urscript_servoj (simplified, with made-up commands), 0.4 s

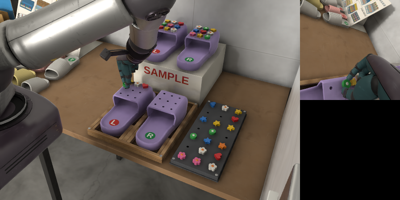R joints 64 64 56 109 -29 20 -59, 495 -41 94, 2 3 -100, 61 79 3, 8, tips 15 30 124, 15 62 125, 7 44 68, -10 42 61, -21 40 55. Torso joints 748. Base. Camera -233 -516 656, 71 37 -59, 46 -89 0
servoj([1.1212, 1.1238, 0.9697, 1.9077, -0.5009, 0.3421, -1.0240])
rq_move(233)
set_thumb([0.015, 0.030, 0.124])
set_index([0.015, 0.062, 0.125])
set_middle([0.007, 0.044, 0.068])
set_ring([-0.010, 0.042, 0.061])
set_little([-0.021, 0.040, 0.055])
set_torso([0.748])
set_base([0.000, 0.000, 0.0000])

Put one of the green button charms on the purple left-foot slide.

servoj([1.1131, 1.1411, 0.9530, 1.9031, -0.5090, 0.3276, -1.0299])
rq_move(255)
set_thumb([0.015, 0.034, 0.124])
set_index([0.016, 0.059, 0.125])
set_ring([-0.010, 0.042, 0.060])
set_base([0.000, 0.000, 0.0003])
